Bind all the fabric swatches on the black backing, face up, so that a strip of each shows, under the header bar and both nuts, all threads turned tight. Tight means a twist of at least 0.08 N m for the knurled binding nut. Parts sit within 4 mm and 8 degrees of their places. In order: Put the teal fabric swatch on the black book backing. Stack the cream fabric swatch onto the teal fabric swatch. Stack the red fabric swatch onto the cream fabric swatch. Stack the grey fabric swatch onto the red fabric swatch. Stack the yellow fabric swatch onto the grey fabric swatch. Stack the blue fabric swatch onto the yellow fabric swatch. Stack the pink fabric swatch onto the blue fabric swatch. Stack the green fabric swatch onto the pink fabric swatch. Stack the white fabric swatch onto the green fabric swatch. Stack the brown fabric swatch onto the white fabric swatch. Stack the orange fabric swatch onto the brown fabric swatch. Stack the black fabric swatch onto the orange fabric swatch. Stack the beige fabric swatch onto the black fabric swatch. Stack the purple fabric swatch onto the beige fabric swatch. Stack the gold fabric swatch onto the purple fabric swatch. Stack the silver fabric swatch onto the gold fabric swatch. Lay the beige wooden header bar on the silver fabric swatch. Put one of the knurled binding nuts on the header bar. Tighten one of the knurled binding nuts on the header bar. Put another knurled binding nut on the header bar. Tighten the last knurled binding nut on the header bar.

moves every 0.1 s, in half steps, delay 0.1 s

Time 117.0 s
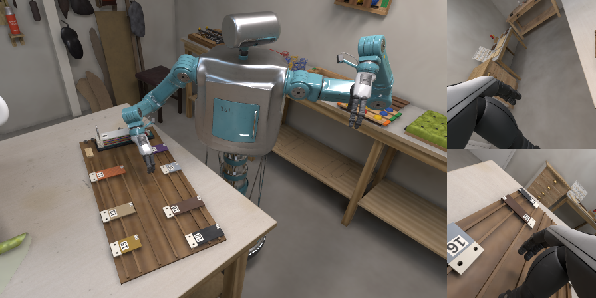C536 R432714509500600501548501412069t515505625i522589626m504589626e421685597 L609620475500600500523500597096t515512623i521394624m504394625e655625526

R570508416e513536413
R570510418e526538409
R572510417
R572508417
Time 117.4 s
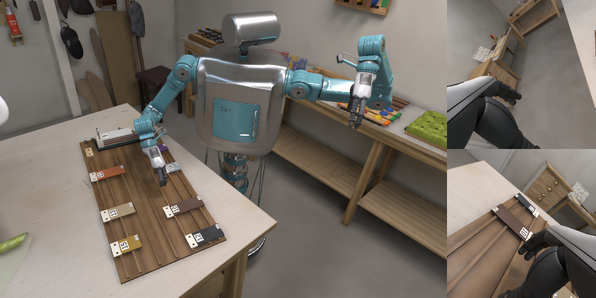C536 R447716492500600501548501412069t515505625i522589626m504589626e425692577 L609620475500600500523500597096t515512623i521394624m504394625e655625526

R572508417
R570508418
R567510421
R561514429
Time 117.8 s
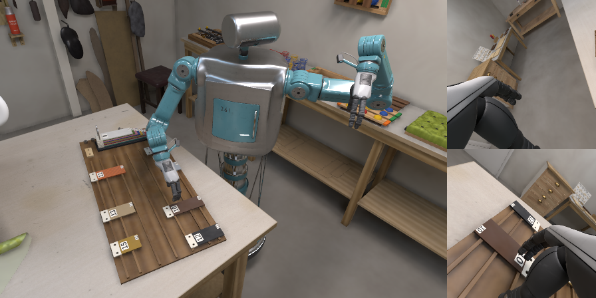C536 R462718474500600501548501412069t515505625i522589626m504589626e434695559 L609620475500600500523500597096t515512623i521394624m504394625e655625526

R542522451
R524526475
R508518492
R501506498
